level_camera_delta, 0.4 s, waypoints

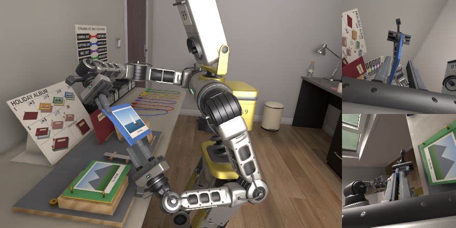R -205 265 737, 51 55 -66, -68 73 8, 5. L -104 368 686, -59 -63 51, 70 -71 -8, 35. Base. Camera 545, 1 34 94, 100 -4 0

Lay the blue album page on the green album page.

R500500500500500500495 L492490508500500500500 B500500500
